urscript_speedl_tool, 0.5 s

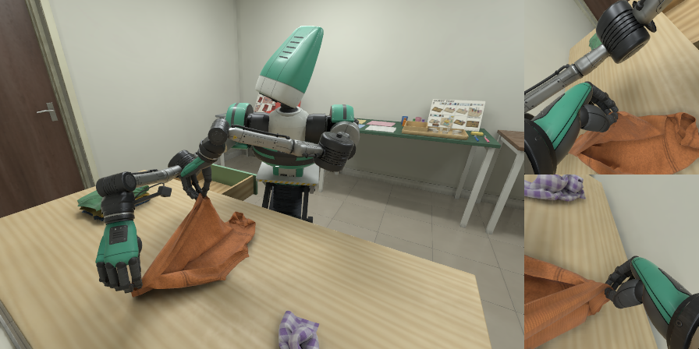R -287 428 414, 1 100 1, 33 1 -94, 2, tips 16 41 122, 21 58 125, 4 58 125, -12 53 122, -28 55 110. L -187 341 674, 10 99 -2, 94 -10 -31, 0, tips 15 -44 123, 21 -56 126, 4 -54 124, -13 -50 122, -27 -52 109. Base. Camera 1286, 0 38 92, 100 1 0

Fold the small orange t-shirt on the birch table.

speedl(in_tool([0.000, 0.000, 0.000, 0.00, 0.00, 0.00]), a=5) # right
rq_move(210) # right
set_thumb([-0.003, -0.036, 0.009]) # right
set_index([0.000, 0.022, 0.004]) # right
set_middle([0.000, 0.017, 0.004]) # right
set_ring([0.000, 0.018, 0.000]) # right
set_little([0.001, 0.018, -0.001]) # right
speedl(in_tool([0.001, 0.000, -0.001, 0.00, 0.00, -0.02]), a=5) # left
rq_move(255) # left
set_thumb([0.000, 0.000, 0.000]) # left
set_index([0.000, 0.000, 0.000]) # left
set_middle([0.000, 0.000, 0.000]) # left
set_ring([0.000, 0.000, 0.000]) # left
set_little([0.000, 0.000, 0.000]) # left
set_base([0.000, 0.000, 0.000])
